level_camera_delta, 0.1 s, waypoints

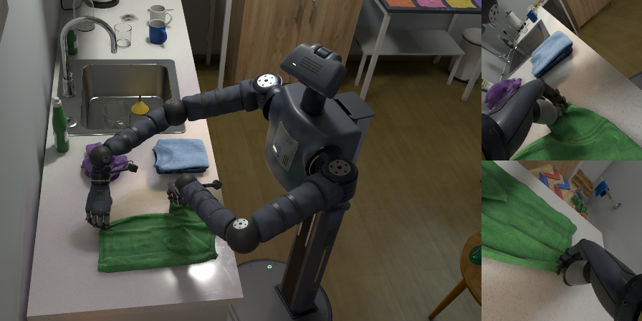R -284 1418 1229, 0 100 0, 9 0 -100, 0, tips 18 48 121, 21 61 126, 4 49 122, -12 51 122, -27 53 109. L -38 1418 1342, 0 100 0, 21 0 -98, 0, tips 14 -52 119, 22 -53 125, 4 -56 125, -12 -50 121, -28 -51 109. Base. Camera 1434, 7 66 74, 99 -11 0

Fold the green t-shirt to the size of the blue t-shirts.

R499493500501500500501t504531480i499472487m501497498r500500500l500500500 L500482495501499499500t507474483i498521489m501513494r500500500l500499500 B500500500
